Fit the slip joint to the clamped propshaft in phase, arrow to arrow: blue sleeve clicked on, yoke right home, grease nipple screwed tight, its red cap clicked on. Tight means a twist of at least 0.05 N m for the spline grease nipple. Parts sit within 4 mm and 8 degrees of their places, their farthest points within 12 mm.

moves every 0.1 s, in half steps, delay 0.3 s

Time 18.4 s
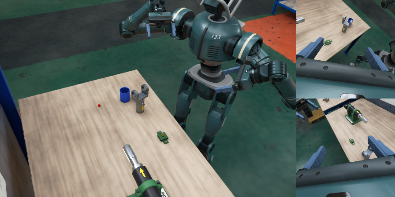C541 R520656543510545411401500489110e472686620 L576667471425553540542492590110e663691475

hold
B500501499
B502503498
B503506495
B505509492
B506512490
B508515488
B509518486
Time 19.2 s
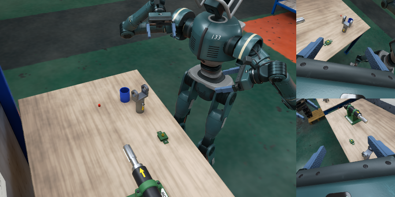C541 R520656542509545411401500490110e473686619 L575667469425553541543492590110e662691472

B510521483
B512523481
B513525480
B515527478
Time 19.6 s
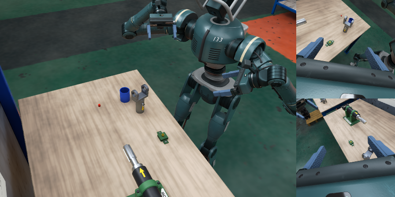C541 R520656538505545411400500494110e477686617 L573667463427553544547492588110e660691461

B516529476
B516531474
B517533473
B518534472
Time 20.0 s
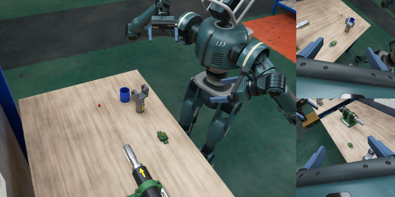C541 R521656531500545411400500500110e483686612 L568667452430552548553492585110e655691444

B519535471
B520537469
B520537469
B520537469
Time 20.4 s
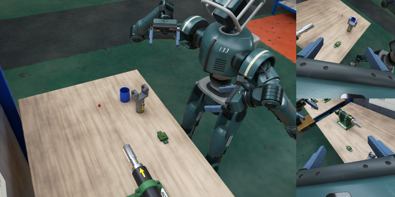C541 R521656522492545411400500509110e490686606 L562667440434552554560492580110e647691424

B520538469
B520538469
B521538469
B520537469
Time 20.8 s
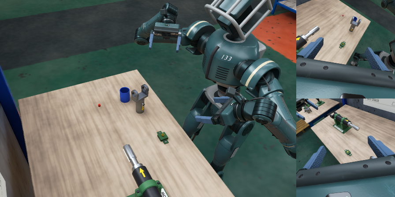C541 R520656512483545412402500518110e498686598 L552667426440552560567492574110e636691402

B520537470
B519536470
B519536471
B518534472
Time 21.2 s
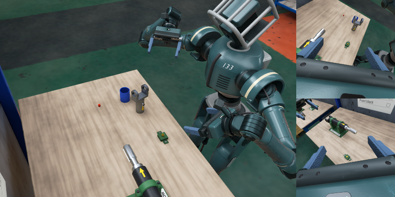C541 R518656501475545414404500528110e504686589 L542667413446552566574492567110e623691381

B517532473
B516530475
B515529477
B514527478
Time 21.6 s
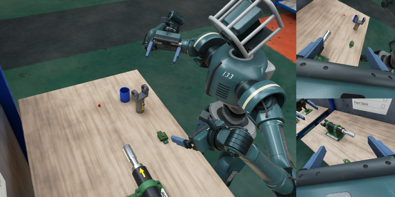C541 R516656492468545417407500536110e509686581 L531667401452552570580492560110e609691363

B513524480
B512522482
B510520484
B509517486
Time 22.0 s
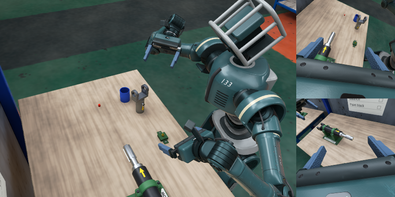C541 R513656484462545419410500543110e513686574 L522667393457552574584492554110e598691350

B507514488
B506511490
B504508493
B503505496
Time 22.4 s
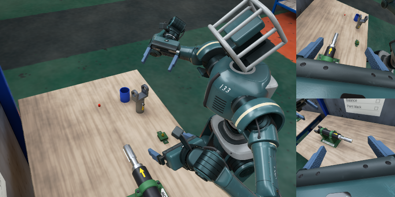C541 R511656480458545421412500547110e515686570 L516667388461552576586492550110e590691342

B501503498
hold
hold
hold
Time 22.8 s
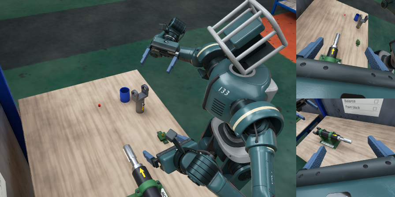C541 R510656478456545422413500549110e515686568 L513667387462552576587492549110e587691339

hold
hold
R496500513
R487500532500502500473
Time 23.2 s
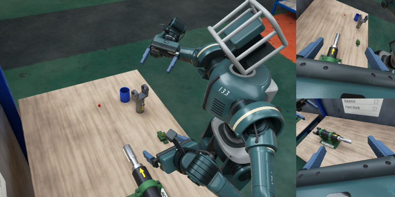C541 R510656478456545422413500549110e516686568 L513667387462552576587492548110e587691339

R477502558501504498500
R472502579503506497500
R467502594504510495500
R465504600506512496500e560516554
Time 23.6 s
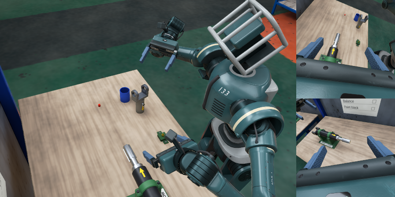C541 R507656485456546423413500550098e520689574 L513667387462552576587492548110e587691339

R464504602506512496500e557516544
R464504604504512495500e555516537
R464512604504512495500e548522526
R465524600506514496500e541534518
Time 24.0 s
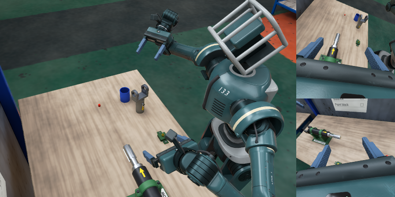C541 R500656507451549428418501557083e533693586 L513667387462552576587492548110e587691339

R468546591506514496500e531552502
R472568579504514495500e527572488
R477586562504514495500e534582480
R484598547504514495500e552576483
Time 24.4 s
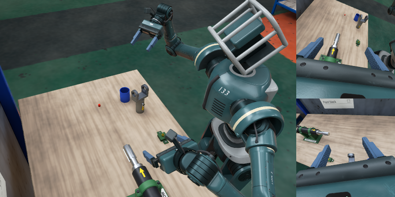C541 R492661528446553434423501564083e543700590 L513667387462552576587492548110e587691339

R490606537506514496500e559578480
R493608527506514496500
R493606521503514497500
R494606519503512497500
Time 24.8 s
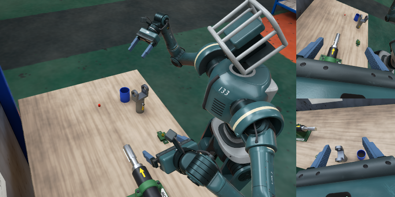C541 R488682539442556441430502571083e553718586 L513667387462552576587492548110e587691339

R494606519506512496500
R494606519506514496500
R492606516503514497500e560548452
R491604514503512497500e554540452
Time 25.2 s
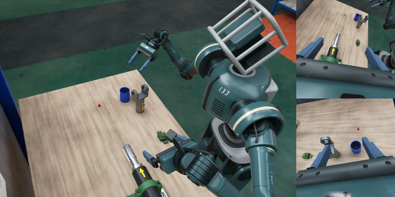C541 R486705544438559449437501578083e566733577 L513667387462552576587492548110e587691339

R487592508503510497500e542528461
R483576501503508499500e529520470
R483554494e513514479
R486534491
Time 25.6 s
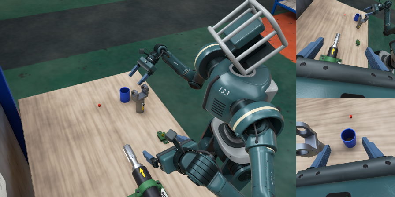C541 R483727547434561456445500583083e578742567 L513667387462552576587492548110e587691339

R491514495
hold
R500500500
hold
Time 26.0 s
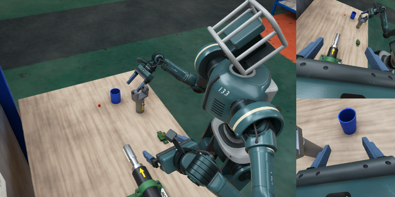C541 R480736546434561457446500584083e580744564 L513667387462552576587492549110e587691339

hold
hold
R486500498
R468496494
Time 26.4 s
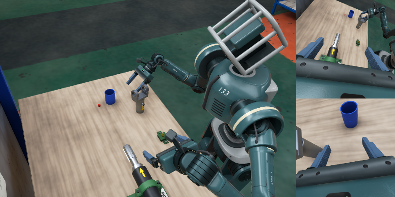C541 R480736546433561457446500584083e580744564 L513667387462552576587492548110e587691339

R446480493500498500500
R427466491502494501500
R427472486502492501500
R434488484501492503500e434484497
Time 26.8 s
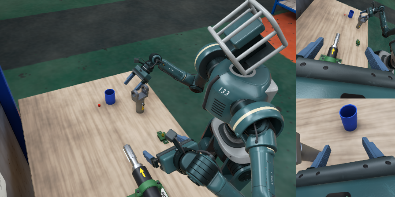C541 R473734545434561457446500584083e573743565 L513667387462552576587492549110e587691339

R456508486
R479520487
R492516493500500500500
hold
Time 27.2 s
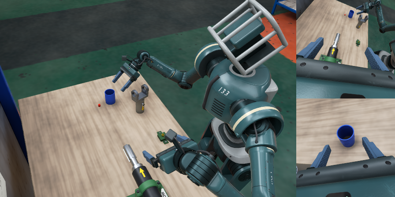C541 R460731542435561454442499581083e559739566 L513667387462552576587492549110e587691339

R500500500
hold
R500502500
R493508496
R483518488
R471530480
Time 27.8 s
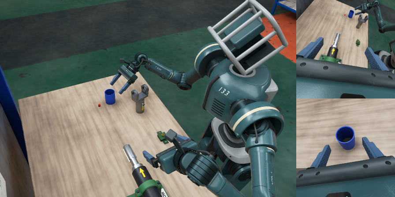C541 R459733541435561454442499581083e559739565 L513667387462552576587492549110e587691339

R465538474
R470532477499498502500
R478522484499498502460
R488512492500500500460
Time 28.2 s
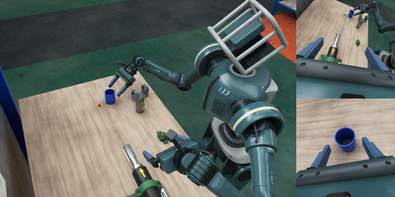C541 R454738538435561454442499581083e556740562 L513667387462552576587492549110e587691339

R495504496500502500460
R500500500500500500460
R502500501500500500460
R500500500500500500460
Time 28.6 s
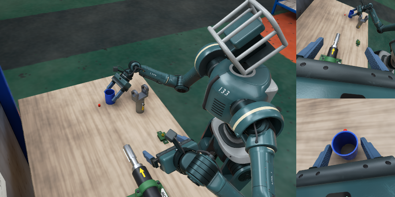C541 R450743535435561454441499581066e554740560 L513667387462552576587492549110e587691339

R500500500500500500490
R500500500500500500490
R500500500500500500490
hold
hold
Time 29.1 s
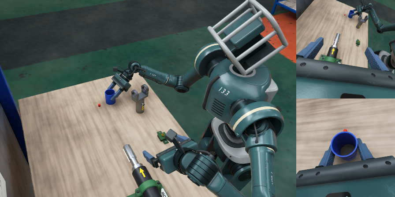C541 R450742535435561454441499581054e554740560 L513667387462552576587492548110e587691339

R500486500
R499468502497502497500e484494499
R495442503490506486500
R491424503484510472500
R489410501476516456500
R489404494471522446500
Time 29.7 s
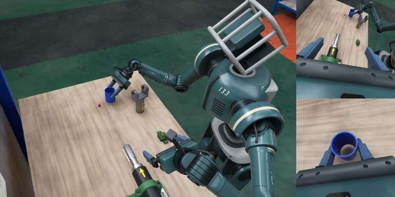C541 R449735535437562453443504582054e550738561 L513667387462552576587492549110e587691339

R496412467473526441500e409424495
R506430439476528437500e425422503
R513458416480532434500e444428505
R517482404482534433500e454438498
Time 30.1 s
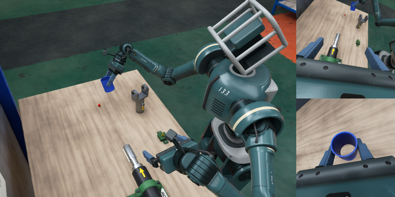C541 R448716532456573448465539585054e530724561 L513667387462552576587492549110e587691339

R519500397488536435500e460448487
R522510396492536436500e466454482
R527514393496536435500e464458469
R530514396500536435500e462462456
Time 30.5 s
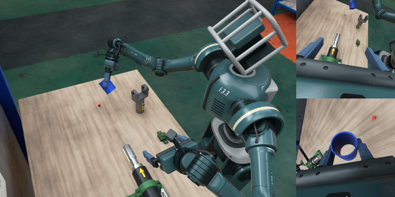C541 R451711513483582446511556582054e519710561 L513667387462552576587492549110e587691339

R531514399506536439500e464466448
R531514399510536438500e469474435
R533516399514534439500e471476427
R535518402517534442500e475476424
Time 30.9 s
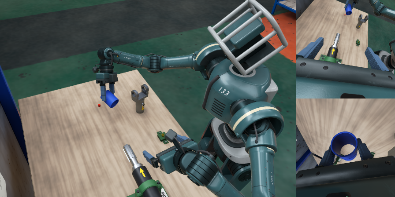C541 R458714490510584447557539572054e511701552 L513667387462553576587492549110e587691339

R535520406521534444500
R535526408523530444500
R532526416521524454500
R528522427520518466500
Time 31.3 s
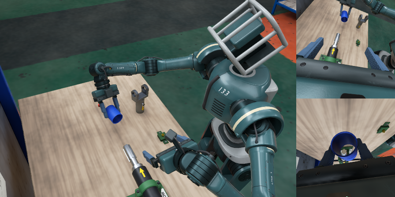C541 R465719468535580451583497556054e505696534 L513667387462552576587492549110e587691339

R523512449513512481500
R515504467
R507502485
hold
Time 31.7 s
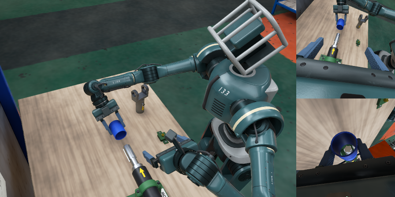C541 R471723452550575456585467541054e505694517 L513667386462552576587492549110e587691339

R500500500501500498500
hold
hold
R505510497497500501500
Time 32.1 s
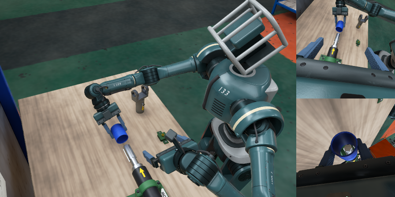C541 R472723450550574456585466540054e505694516 L513667387462552576587492548110e587691339

R512520489497502501500
R523526470498502499500
R532526447498502499500
R539516427
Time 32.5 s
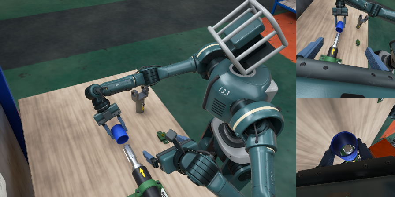C541 R474726449550574455585466540054e506696517 L513667387462552576587492548110e587691339

R541506415
R540500416499500502500
R535498427
R524500447
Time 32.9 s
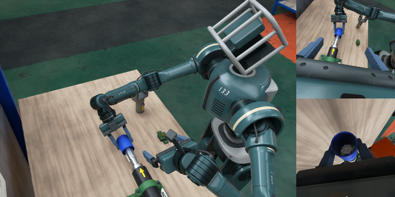C541 R482729434550574455585466540054e508699509 L513667387462552576587492549110e587691339

R515500467
R507500485
hold
hold
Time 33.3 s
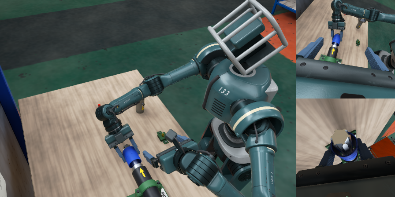C541 R487729422550574454586467540054e510698501 L513667387462552576587492548110e587691339

R503500492499500497500
R508500484
R509500480
R509500480
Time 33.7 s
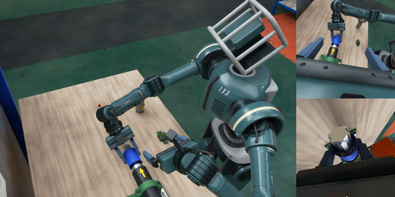C541 R488729420550573454585466540054e510698500 L513667387462552576587492548110e587691339

R509500480
R509500480
R512498477
R512500477
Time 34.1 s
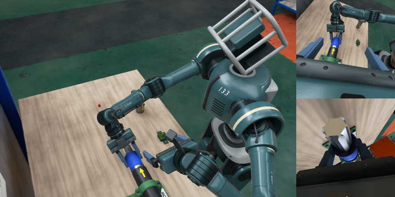C541 R490730416550573454585466540054e512697497 L513667387462552576587492548110e587691339

R514500471
R518500464
hold
hold
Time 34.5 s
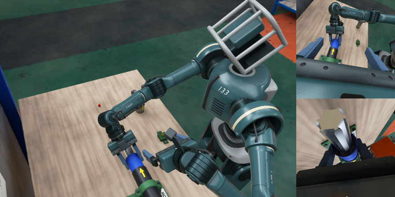C541 R491729414551573455585466540054e513696494 L513666388462553576587492548110e587691339

hold
R509500478
R505500491
R501500498
R499500502
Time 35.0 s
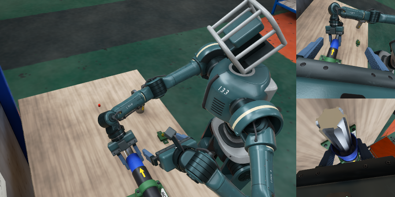C541 R491730414551574455585466540054e513696494 L513666388462553576587492548110e587691339

R499500502
hold
hold
R499500502498500499518
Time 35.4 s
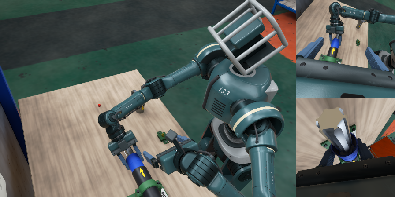C541 R491730414550573455585466540054e512697495 L513667386462552576587492549110e587691339

hold
hold
hold
R496492499500500500538
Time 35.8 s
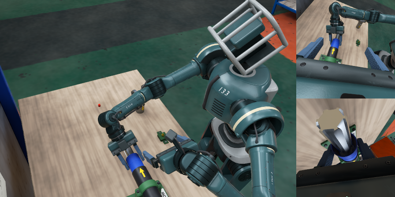C541 R491730415551573454585466540068e512697496 L513667387462552576587492549110e587691339

R492478499
R484458505499498502500
R474436515499496504500
R470426532492482516500
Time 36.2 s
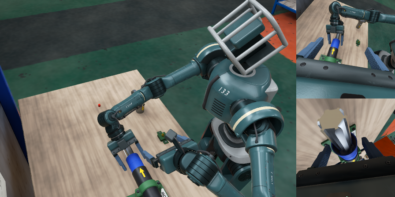C541 R490727415551573454585466540090e512695495 L513667387462552576587492548110e587691339

R476432553484456535500
R482444568481438546500e481482544
R488454576479432550500
R491462577482428549500e479478571
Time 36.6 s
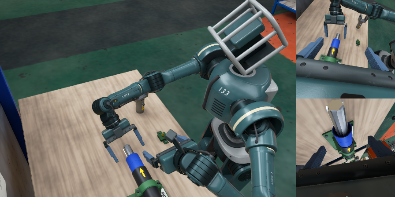C541 R484713422547577458581481556110e508686498 L513667387462552576587492548110e587691339

R496468581487426546500e478456579
R500474584490424543500e484452585
R503482587491420539500e489458583
R505486588494418536500e497456579
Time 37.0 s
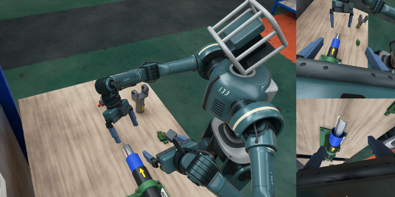C541 R483704439535588469540516590110e504681513 L513667387462552576587492548110e587691339

R507488589497418535500e504452583
R509492587498418531500e509458581
R509496587501416528500e513464574
R509498587506416525500e519466571
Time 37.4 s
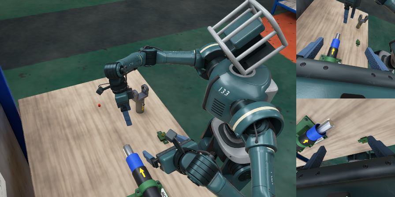C541 R484701458522596482475524594110e503671532 L513667387462552576587492548110e587691339

R511498588510416522500e522472568
R514498587512414521500e526472568
R515498589515414518500e529474564
R515496587518414514500e534472564
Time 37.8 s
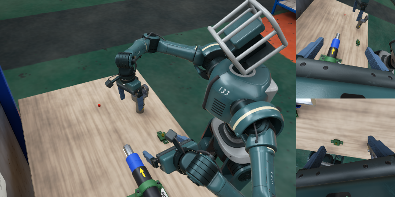C541 R487700478508599495420510559110e506664548 L513667387462552576587492548110e587691339

R518498586522414511500e535478560
R523498583525414508500e540474557
R532498580528414505500e543478556
R532508568527422502500e535496547
